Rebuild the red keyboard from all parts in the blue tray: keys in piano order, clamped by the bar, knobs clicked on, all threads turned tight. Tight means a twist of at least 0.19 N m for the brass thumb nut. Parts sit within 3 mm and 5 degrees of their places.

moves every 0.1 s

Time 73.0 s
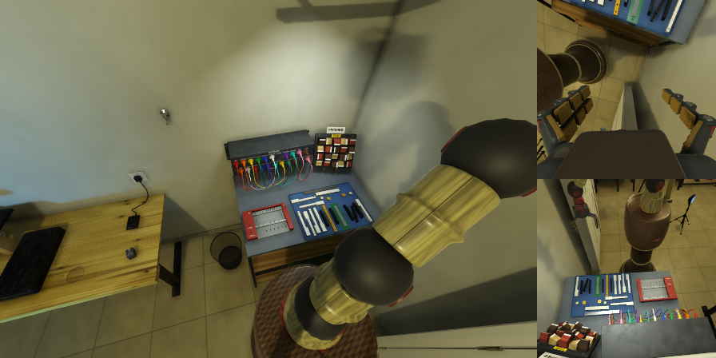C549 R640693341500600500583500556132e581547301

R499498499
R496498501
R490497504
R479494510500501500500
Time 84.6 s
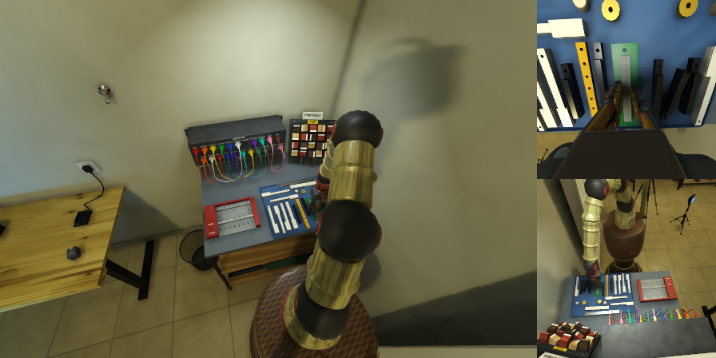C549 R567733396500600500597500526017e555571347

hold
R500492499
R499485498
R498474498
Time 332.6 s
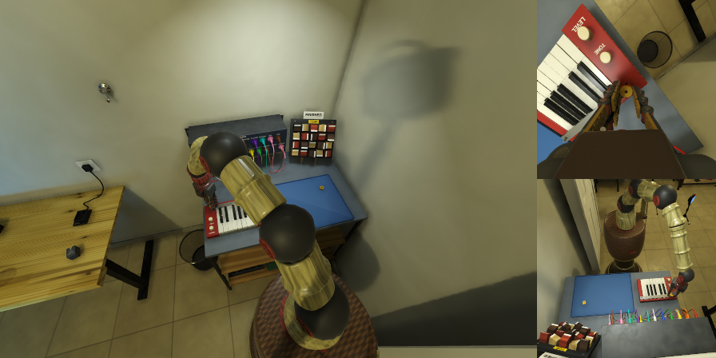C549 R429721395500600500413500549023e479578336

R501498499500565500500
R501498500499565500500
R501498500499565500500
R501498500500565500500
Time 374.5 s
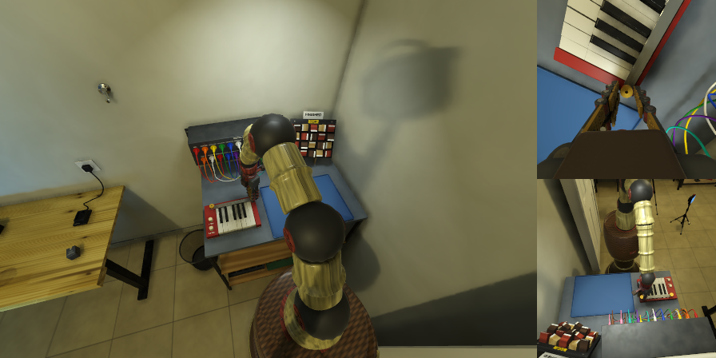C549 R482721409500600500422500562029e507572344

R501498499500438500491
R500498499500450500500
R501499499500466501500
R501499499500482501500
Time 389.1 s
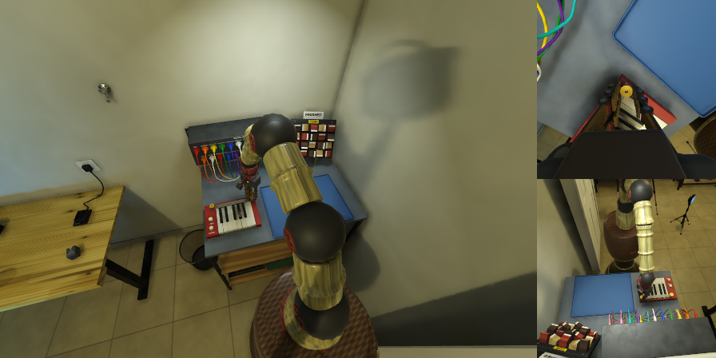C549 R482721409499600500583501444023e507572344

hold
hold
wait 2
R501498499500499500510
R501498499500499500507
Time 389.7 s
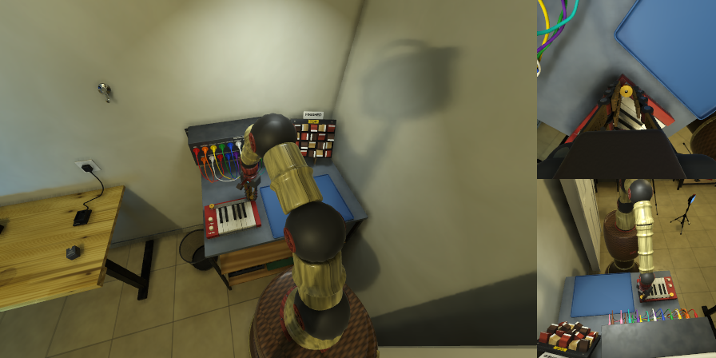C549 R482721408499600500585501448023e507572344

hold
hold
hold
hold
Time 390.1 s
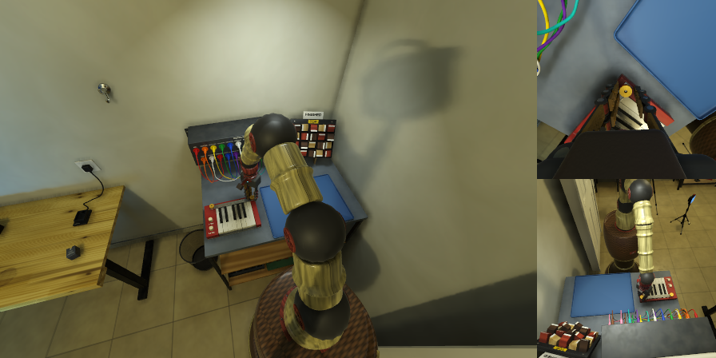C549 R482721408499600500586501449030e507572344

hold
hold
R500493499
R500486499500500500540
R500476497500500500540
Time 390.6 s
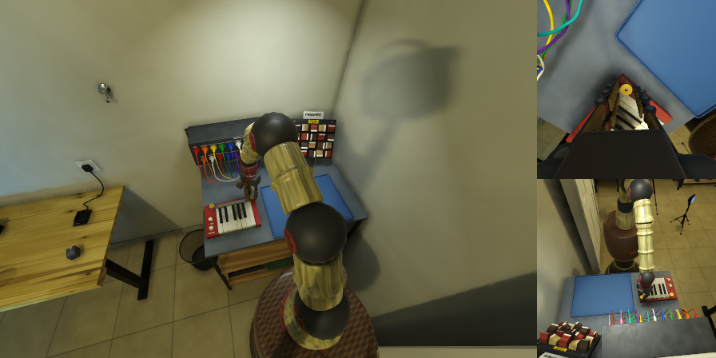C549 R482718408499600500586501449030e507570343

R500469492500500500540
R499463480500500500540
R497461468500500500540
R496463459500500500540
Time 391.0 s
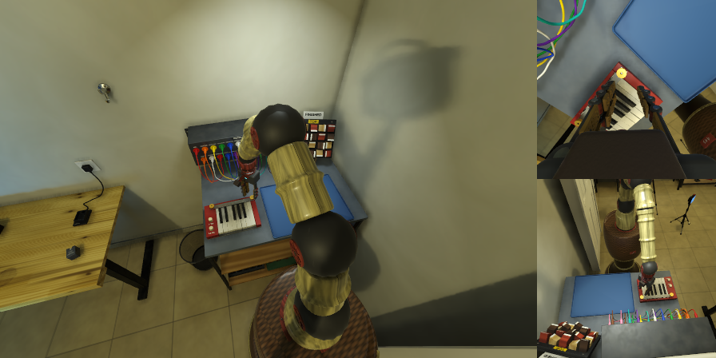C549 R481704400499600501586501449048e509560334

R496468457500500500536
R496475462
R497480469
R498487479
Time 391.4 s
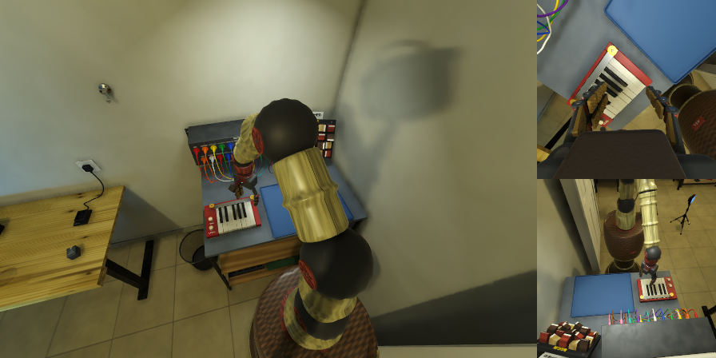C549 R479695386499600501586502449080e512550321

R500492487
R501496494
R501497497499500500500
R501498499
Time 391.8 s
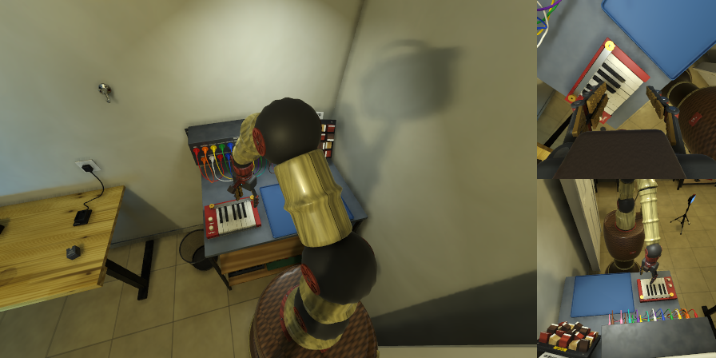C549 R479693384499600500586501449080e512549318

hold
hold
hold
hold
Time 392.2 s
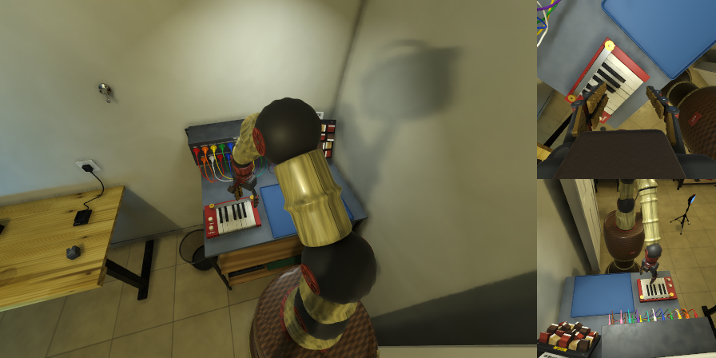C549 R479693384499600500586501449080e512549318

hold
hold
hold
hold
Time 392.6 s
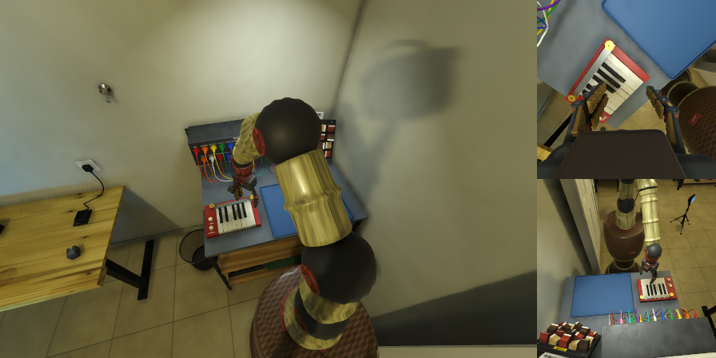C549 R479693384499600500586501449080e512549318

done
